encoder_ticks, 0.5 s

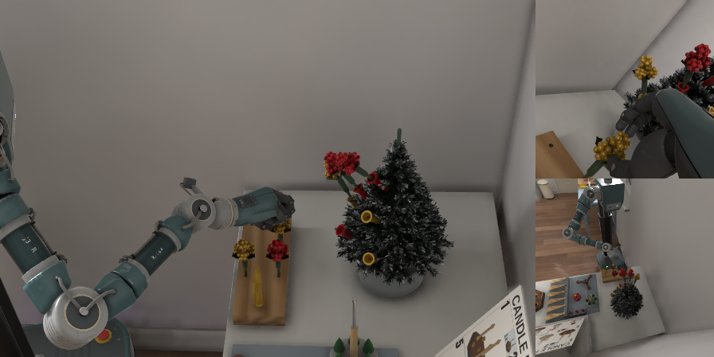R joints 33 47 -54 105 5 -38 55, 611 -121 141, 45 12 -88, 85 25 47, 31, tips 15 24 124, 24 70 125, 7 70 125, -10 40 66, -22 39 59. Torso joints 700. Camera 466 -1380 1530, 7 70 -71, 98 -17 -6
2428,2583,1432,3243,2103,1617,2677,31,15,24,124,24,70,125,7,70,125,-10,40,66,-22,39,59,700

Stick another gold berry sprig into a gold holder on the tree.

2425,2581,1433,3239,2098,1620,2678,11,16,33,123,23,66,125,7,66,124,-10,41,64,-21,39,58,700
